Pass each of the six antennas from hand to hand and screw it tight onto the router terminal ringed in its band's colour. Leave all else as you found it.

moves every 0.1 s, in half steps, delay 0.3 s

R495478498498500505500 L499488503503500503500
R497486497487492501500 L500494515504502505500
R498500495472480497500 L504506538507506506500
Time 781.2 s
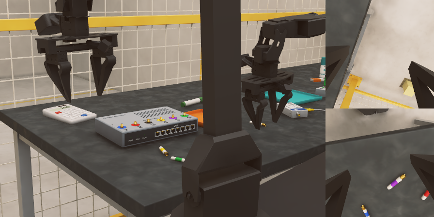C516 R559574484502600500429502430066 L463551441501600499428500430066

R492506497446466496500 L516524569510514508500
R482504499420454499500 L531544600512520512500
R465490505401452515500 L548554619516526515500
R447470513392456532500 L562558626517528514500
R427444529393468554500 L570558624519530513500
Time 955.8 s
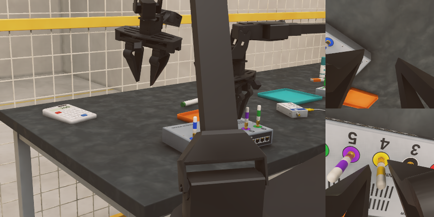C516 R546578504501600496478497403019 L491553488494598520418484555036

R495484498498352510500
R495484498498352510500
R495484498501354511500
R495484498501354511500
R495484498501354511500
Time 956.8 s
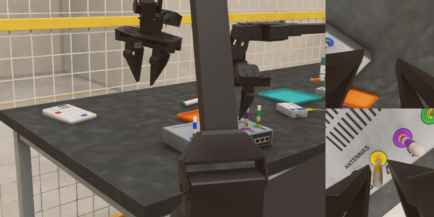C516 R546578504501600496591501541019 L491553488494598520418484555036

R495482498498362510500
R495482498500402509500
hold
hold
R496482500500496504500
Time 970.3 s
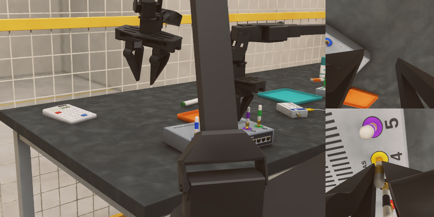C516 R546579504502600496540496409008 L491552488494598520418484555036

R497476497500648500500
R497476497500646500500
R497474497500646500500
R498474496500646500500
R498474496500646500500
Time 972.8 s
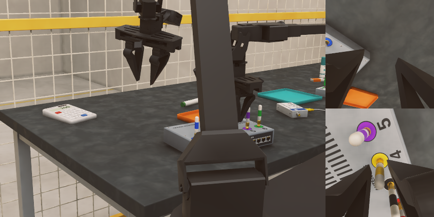C516 R546579504502600496561496421019 L491552488494598520418484555036

R493476499499354512500
R495476498498354510500
R495476498498352510500
R495476498498352510500
R492476497497352512500
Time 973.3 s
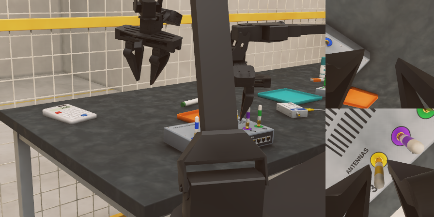C516 R546579504502600496598499520019 L491552488494598520418484555036

R492476497497354512500
R492476497497362512500
R495476498498402510500
R495476498
hold
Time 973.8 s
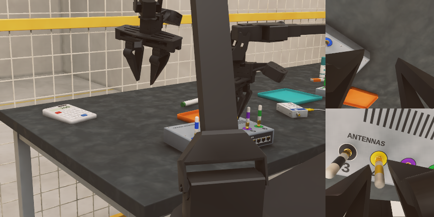C516 R546579504502600496527503596019 L491552488494598520418484555036

R495476498500496504500
hold
hold
R495476498499548503481
R496478500501598502500
R496478500502638499500
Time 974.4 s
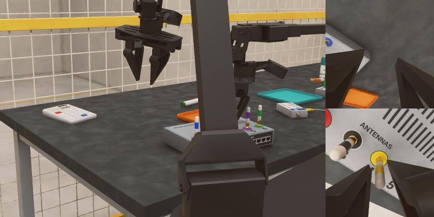C516 R546578504502600496506503600019 L491552488494598520418484555036

R496478500502646499500
R496478502502648499500
R496478502502648499500
R496478502502646499500
R496478502501646497500
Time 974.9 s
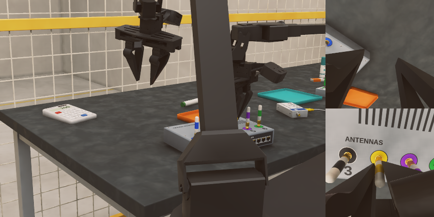C516 R546578504502600496581500558008 L491552488494598520418484555036

R496478502501648497500
R496478502501648497500
R496478502501648497500
R496478502501648497500
R496478502501648497500
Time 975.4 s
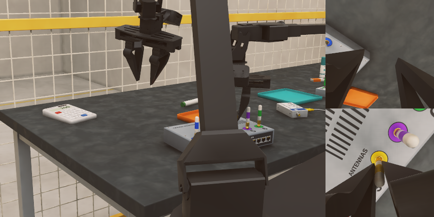C516 R546578504502600496588497453008 L491552488494598520418484555036

R496478502501648497500
R496478502501646497500
R496478500501646497500
R496478500501646497500
R497478499501648497500
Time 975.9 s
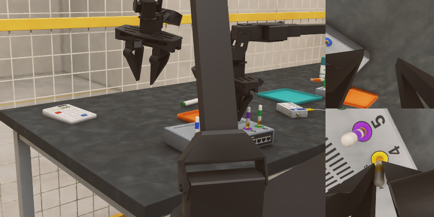C516 R546578504502600496508496400008 L491552488494598520418484555036

R497478499502648499500
R497478497502648499500
R497478497502646499500
R497478497502646499500
R497478497502646499500
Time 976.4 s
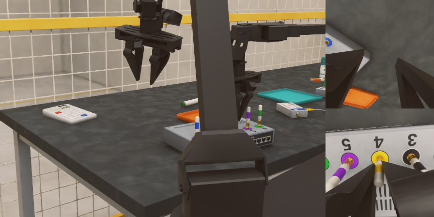C516 R546579505502600496414500448008 L491552488494598520418484555036

R497478497502638499500
R495478498501596502500
R495478498500550504500
R495478498500516504500
hold
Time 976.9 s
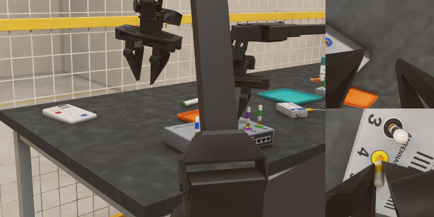C516 R546579505503600496414504551008 L491552488494598520418484555036

hold
R495478498500504504514
hold
hold
hold
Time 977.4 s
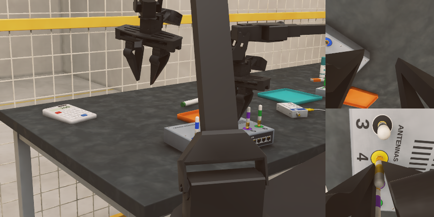C516 R546579505503600496421504561021 L491552488494598520418484555036

R493470499499500507500
R492436497499500512500
R490398498499494516514
R493374499498470519500
R498362501498440521500
R505384502499410518500
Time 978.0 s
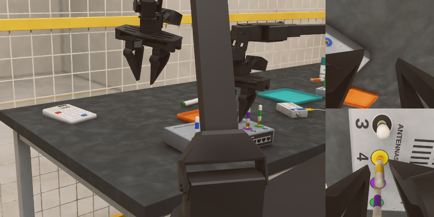C516 R547576505503600496421504561036 L491552488494598520418484555036

R511410504500390513500
R513424505501380513500
R514428507501378513500
R517430508500378513500
R518432510500380513500
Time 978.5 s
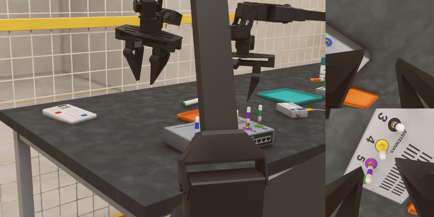C516 R548565505501600496400501502036 L491552488494598520418484555036

R518432510500380513500
R515432509500380513500
R516434506501378513500
R518436505501378513500
R516440506502378514500
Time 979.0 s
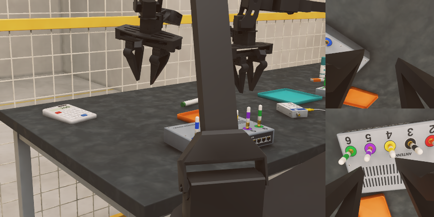C516 R552559507500600496445497416036 L491552488494598520418484555036

R514444507500378515500
R510452508500374515500
R508460507500370515500
R506468508502364514500
R502476505502360514500
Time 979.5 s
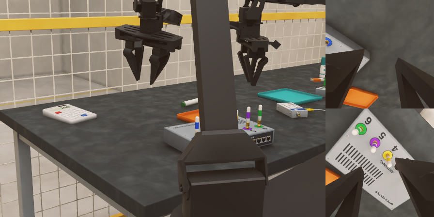C516 R554555507500600496525496403036 L491552488494598520418484555036

R499494507501356511500
R497512508500356509500
R495518509500356509500
R495524509500356509500
R494524507500356509500
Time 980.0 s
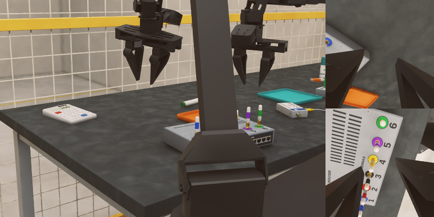C516 R555558508500600496597499475036 L491552488494598520418484555036

R495524504502356508500
R495524504502356508500
R496524506501360506500
R496520506501380506500
R496514506500406504500
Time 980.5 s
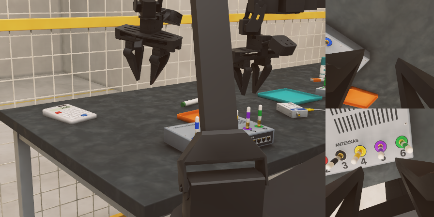C516 R554565509500600496558503581036 L491552488494598520418484555036

R495506504500444504500
hold
R498496501
hold
hold
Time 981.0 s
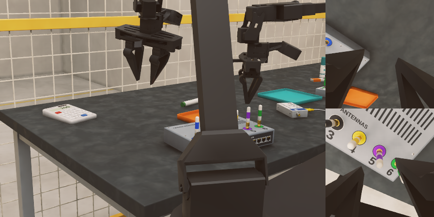C516 R554568510500600496509504599036 L491552488494598520418484555036

R498484501498500505485
R500484500497500508500
R502510499498500505500
R502532499500500504500
R499532498500500504500
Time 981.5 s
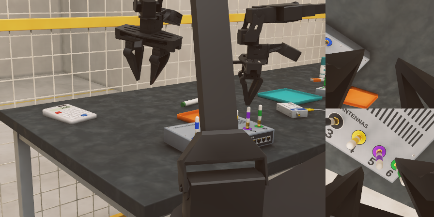C516 R555571510501600496509504600036 L491552488494598520418484555036

R498524496
R498512496
R499504498
hold
hold
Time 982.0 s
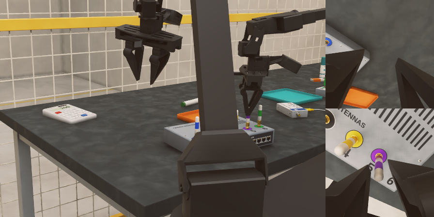C516 R555577510500600496509504599021 L491552488494598520418484555036

hold
hold
R497492499500550500479
R497492499499598498500
R497492499498636496500
R497492499498646496500
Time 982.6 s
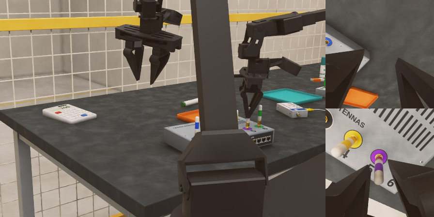C516 R555577510500600496523504597008 L491552488494598520418484555036

R498492501498648495500
R498492501499648494500
R498492501499648494500
R498492501499648494500
R499492503499648494500
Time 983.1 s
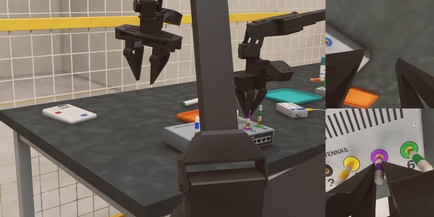C516 R555577509500600496594502535007 L491552488494598520418484555036

R499492503499646494500
R501492502499646494500
R501490502499646494500
R501490502499648494500
R503490501499648494500
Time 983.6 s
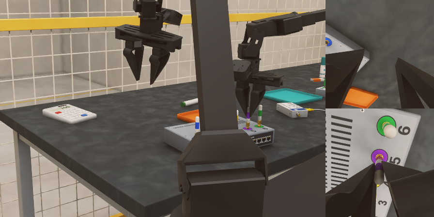C516 R555577509499600496573498432007 L491552488494598520418484555036

R503490501499646494500
R502490499499646494500
R502490499499646494500
R504490498499648494500
R503490497499646494500
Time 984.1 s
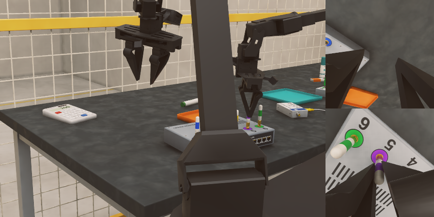C516 R555577510499600496461496408007 L491552488494598520418484555036

R503490497498646495500
R501490497498646495500
R501490497498646495500
R500490496498646495500
R500490496498630496512
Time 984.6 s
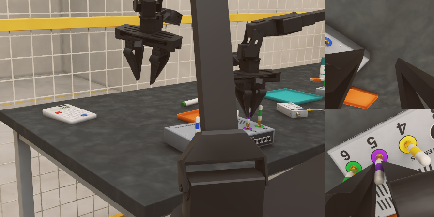C516 R555577510500600496400500494007 L491552488494598520418484555036

R498490496500548500500
R498490496500454504500
R498488496502384508500
R498488496500358509500
R498488496500352509500
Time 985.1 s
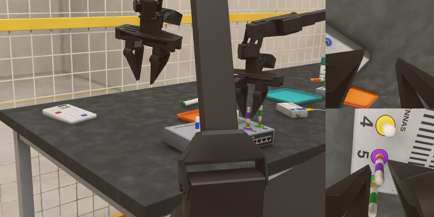C516 R555578510500600496406502534019 L491552488494598520418484555036

R497488497500352509500
R497488497500354509500
R497488497500354509500
R497488497500352509500
R497488497500352509500
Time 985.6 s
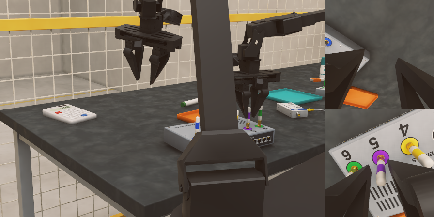C516 R555578510500600496420498440019 L491552488494598520418484555036

R497488497500352509500
R497488497500354509500
R497488497500354509500
R497488497500352509500
R497488497500352509500
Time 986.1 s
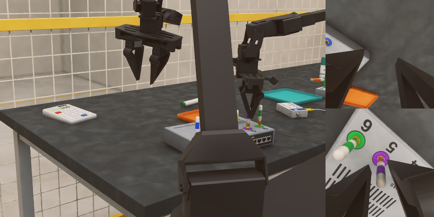C516 R555578510500600496518496402019 L491552488494598520418484555036

R495488498500352509500
R495488498500354509500
R495488498500354509500
R495486498501354511500
R495486498501352511500
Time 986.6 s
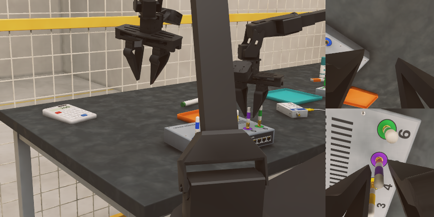C516 R555578510501600496596498472019 L491552488494598520418484555036

R495486498499352512500
R495486498499352512500
R497486497500354509500
R497484497500362509500
R497484497499402507500
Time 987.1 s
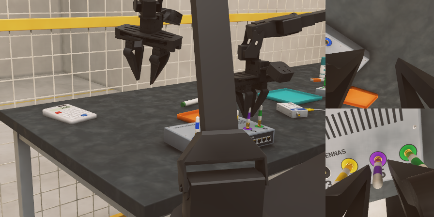C516 R555578510501600496559503581019 L491552488494598520418484555036

hold
R495484498500484504500
hold
R495484498500506504481
R495484498499548503500
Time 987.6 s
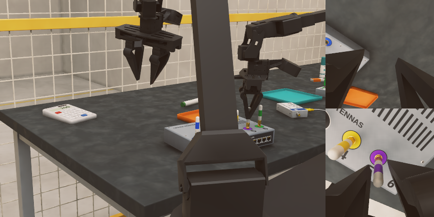C516 R555578510501600496510504599019 L491552488494598520418484555036

R496484500500598500500
R496484500499634498500
R496484502499644498500
R496484502499646498500
R496484502500648496500
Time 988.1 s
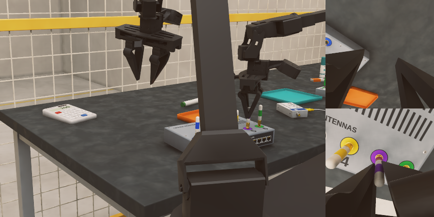C516 R555578509501600496561503579007 L491552488494598520418484555036

R496484502500648496500
R497484503500648496500
R497484503500646496500
R497486503500648496500
R499484503500648496500
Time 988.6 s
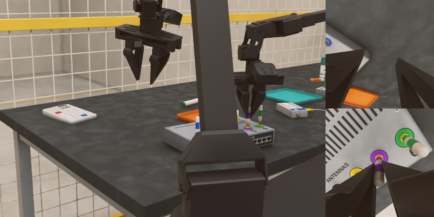C516 R555578509500600496600499492007 L491552488494598520418484555036

R499484503500648496500
R499484503498648496500
R498484501498646496500
R500484500498646496500
R500484500498648496500
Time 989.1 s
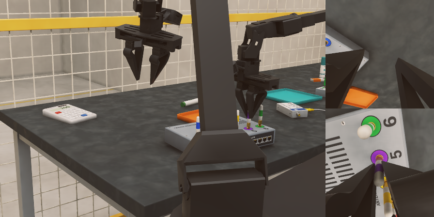C516 R555578510500600496526496404007 L491552488494598520418484555036

R499484498498648496500
R499484498498648496500
R498484496498646496500
R498484496498646496500
R498484495498646496500
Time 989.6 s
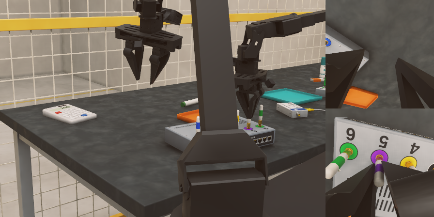C516 R555578510500600496425497434008 L491552488494598520418484555036

R498484495498646496500
R498484495498646496500
R496484495499630498511
R496484495499548503500
R496484495499454507500
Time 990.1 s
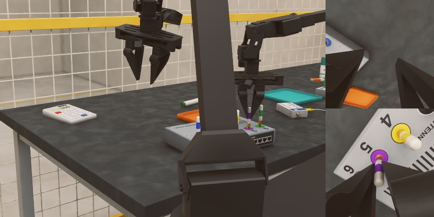C516 R555578510501600496404502527008 L491552488494598520418484555036

R496484495500384509500
R496484495500358509500
R496484495501354511500
R496484495501352511500
R494484496501352511500
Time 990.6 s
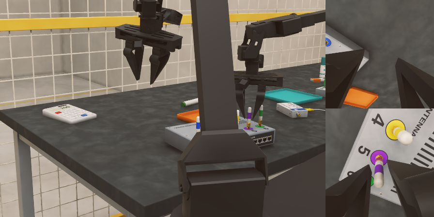C516 R555578510501600496400501503019 L491552488494598520418484555036

R494484496501352511500
R495482498500352509500
R495482498500352509500
R495482498500354509500
R492482497499354512500
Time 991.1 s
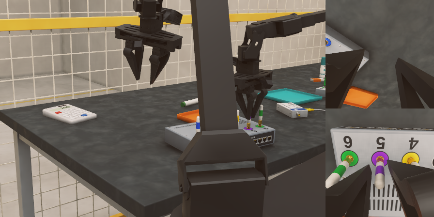C516 R555578510501600496463497407019 L491552488494598520418484555036

R492482497499352512500
R492482497499352512500
R493482499499352512500
R493482499499354512500
R493482499499354512500
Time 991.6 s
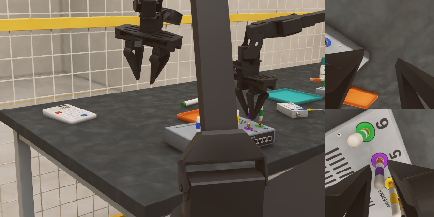C516 R556578510501600496567496426019 L491552488494598520418484555036

R493482499499354512500
R495482498499352512500
R495482498499354512500
R495482498499354512500
R495482498499354512500
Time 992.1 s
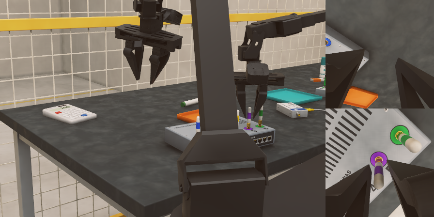C516 R555578510501600496596500527019 L491552488494598520418484555036

R496482500501352511500
R496482500500360509500
R497482499499402507500
hold
R496482500500484504500
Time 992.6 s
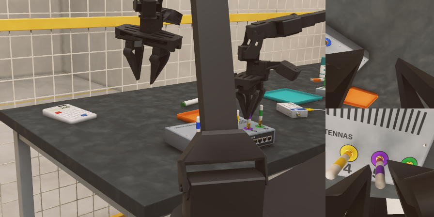C516 R555578510501600496531504595019 L491552488494598520418484555036

hold
hold
R497482499501550502481
R498482501499600498500
R498482501500638496500
